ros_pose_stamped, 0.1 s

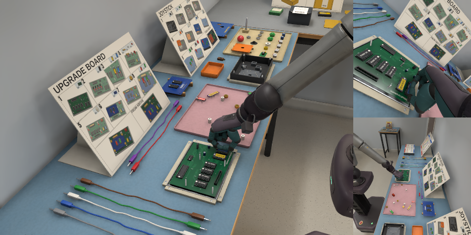R 469 85 17, 0 0 -100, 100 -4 0, 0, tips 18 40 106, 19 50 107, 7 45 63, -10 42 56, -22 42 51. Base. Camera 275 859 693, 33 -75 -57, -92 -39 -3
pose: {position: {x: 0.4693, y: 0.0847, z: 0.0175}, orientation: {x: 0.721, y: 0.693, z: -0.002, w: 0.001}}
gripper: {position: 0.0000}
thumb: {thumb_x: 0.0175, thumb_y: 0.0401, thumb_z: 0.1061}
index: {index_x: 0.0194, index_y: 0.0502, index_z: 0.1071}
middle: {middle_x: 0.0066, middle_y: 0.0450, middle_z: 0.0631}
ring: {ring_x: -0.0098, ring_y: 0.0420, ring_z: 0.0565}
little: {little_x: -0.0216, little_y: 0.0419, little_z: 0.0513}
base: {forward: 0.0000, left: 0.0000, turn_left: 0.000}

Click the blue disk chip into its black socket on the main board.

pose: {position: {x: 0.4687, y: 0.0848, z: 0.0102}, orientation: {x: 0.720, y: 0.694, z: -0.003, w: 0.001}}
thumb: {thumb_x: 0.0188, thumb_y: 0.0459, thumb_z: 0.1033}
index: {index_x: 0.0207, index_y: 0.0451, index_z: 0.1043}
middle: {middle_x: 0.0066, middle_y: 0.0449, middle_z: 0.0632}
ring: {ring_x: -0.0098, ring_y: 0.0426, ring_z: 0.0557}
little: {little_x: -0.0213, little_y: 0.0419, little_z: 0.0511}
